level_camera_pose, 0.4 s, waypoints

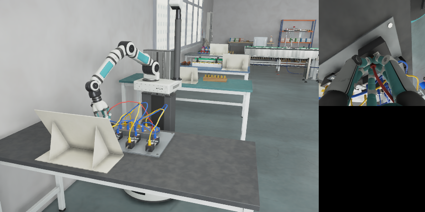R -350 612 1657, 29 96 -4, 93 -29 -21, 9, tips 0 -11 146, 13 -4 146, 8 11 147, -8 9 146, -10 -3 146. Base. Camera 1499, 0 29 96, 100 -1 0
R412653664529596496593471479009t500500500i500500500m500500500r500500500l500500500 B500500500

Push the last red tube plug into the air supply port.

R412653664529596496593471479000t500500496i494501494m496494493r503497494l503501494
